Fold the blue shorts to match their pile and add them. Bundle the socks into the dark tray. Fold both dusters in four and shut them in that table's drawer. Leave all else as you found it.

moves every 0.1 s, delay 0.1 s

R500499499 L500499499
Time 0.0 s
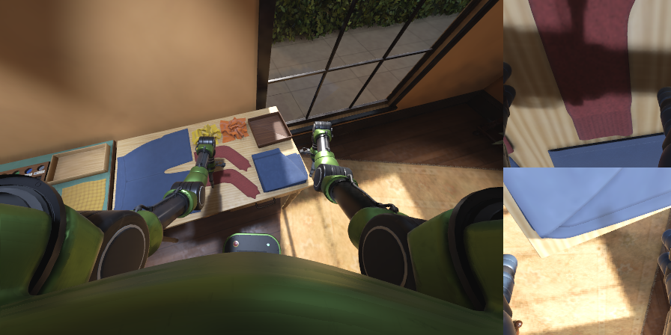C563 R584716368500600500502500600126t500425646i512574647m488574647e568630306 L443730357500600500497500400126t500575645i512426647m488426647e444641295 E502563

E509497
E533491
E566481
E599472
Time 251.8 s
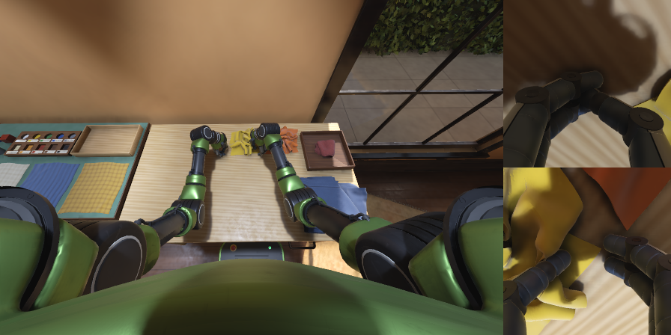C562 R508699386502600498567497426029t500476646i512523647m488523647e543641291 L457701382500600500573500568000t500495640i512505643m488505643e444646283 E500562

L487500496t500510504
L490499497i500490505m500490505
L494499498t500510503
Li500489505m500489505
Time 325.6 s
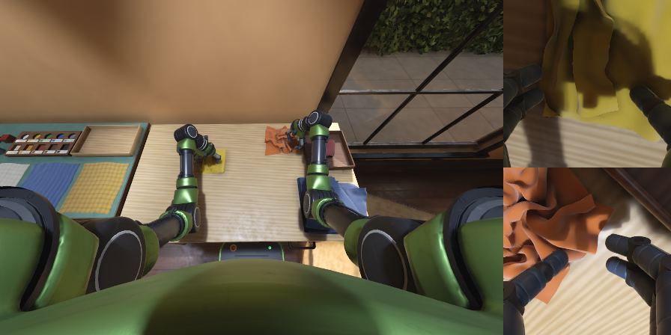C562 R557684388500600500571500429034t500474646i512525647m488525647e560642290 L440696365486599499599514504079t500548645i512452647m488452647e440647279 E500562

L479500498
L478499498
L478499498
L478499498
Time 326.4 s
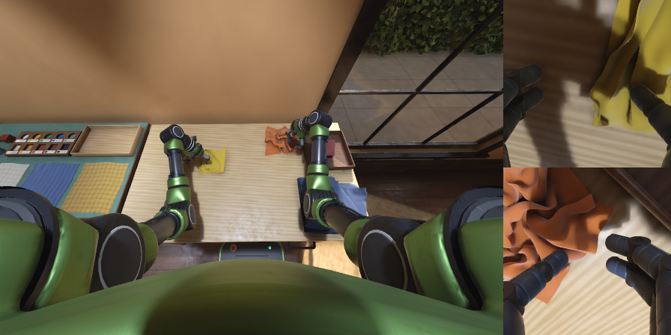C562 R557684388500600500571500429034t500474646i512525647m488525647e560642290 L425696365486599500599514503079t500548645i512452647m488452647e436646280 E500562

L479498499
L479497499
L479495499
L479492499i500501500m500501500
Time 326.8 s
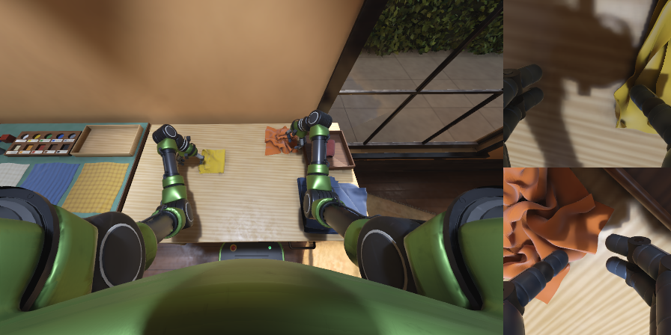C562 R557684388500600500571500429034t500474646i512525647m488525647e560642290 L418696364486599500599514504079t500548645i512452647m488452647e434646282 E500562

L485489499500498499500
L492487498500496499500t500499500i500501500
L498484498500495498500t500495500i500503500m500503500
L501482498500494497500t500496500i500503500m500503500
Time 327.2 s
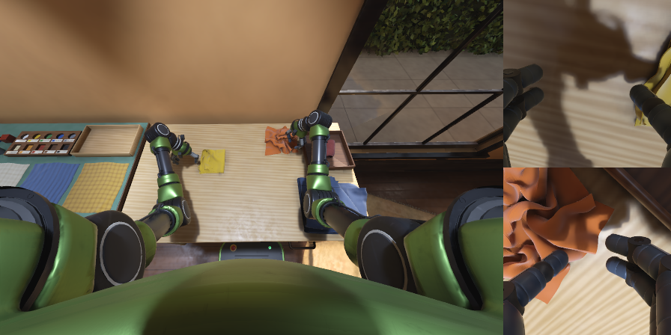C562 R557684388500600500571500429034t500474646i512525647m488525647e560642290 L412693364487599499599513505079t500548645i512453647m488453647e431645283 E500562

L503479498500493496500t500495500i500503500m500504500
L505478497500493496500t500499500i500503500
L505479497500494497500t500496500i500503500m500503500
L505483497501495498500t500501500i500501500m500501500
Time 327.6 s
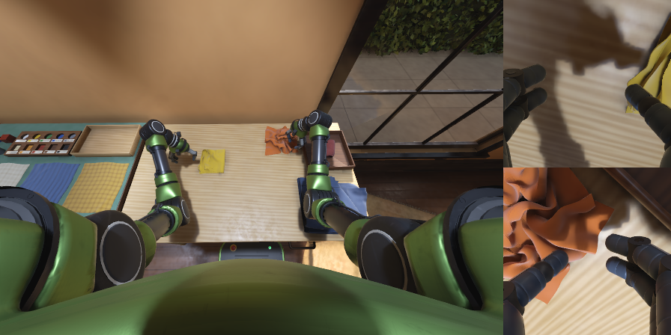C562 R557684388500600500571500429034t500474646i512525647m488525647e560642290 L413686364491600499599509513071t500544645i512456647m488456647e431645283 E500562

L504489498t500501500
hold
hold
hold
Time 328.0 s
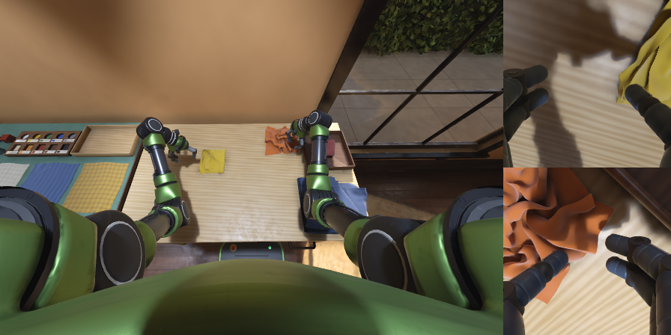C562 R557684388500600500571500429034t500474646i512525647m488525647e560642291 L414682363493600499598507517070t500544645i512457647m488457647e431645282 E500562

R501499499500501500500 L509497500500499500500t500499500
R502499498500503500500t500501500i500499500 L520495502500497499500i500501500m500501500
R504500497500506500500 L534493505500494498500t500495500i500504500m500504500
R505500496500508500500m500499500 L545492507501492498500t500498500i500502500m500502500
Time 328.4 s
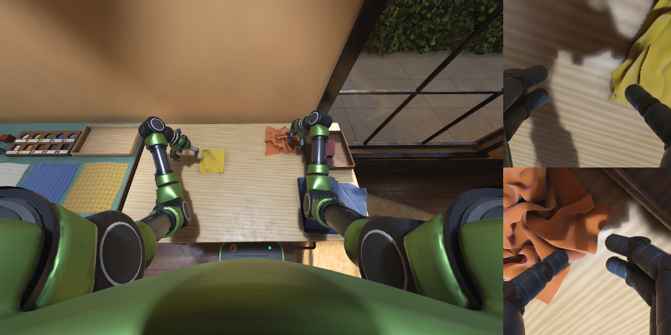C562 R557684388500600500569500428033t500474646i512524647m488525647e560642290 L418681364494600499598506520069t500544645i512457647m488457647e432645282 E500562

R505500495500510500500 L551491508501492498500t500495500i500503500m500503500
R505500495501510500500 L554492508501492498500t500499500i500501500m500501500
R505500496501510500500 L554493508501491497500
R505500496500510500500t500501500m500499500 L554494508501491497500t500499500
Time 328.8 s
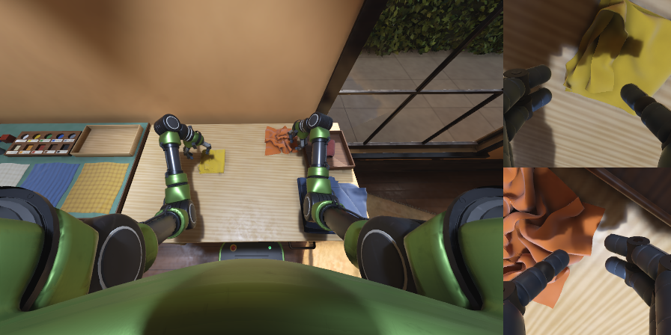C562 R559685387500600500561500420032t500475646i512524647m488524647e560643288 L435678367496600499596504529063t500540645i512460647m488460647e437646281 E500562

R504500496500510500500i500499500 L554495508501491497500t500500501i500502500m500502500
R504500496500510500500 L554496509501491497500i500501500m500501500
R504501496500509500500 L554498509501491498500t500496500i500503500m500503500
R504501496500509500500 L554499510501491499500t500499500i500502500m500502500
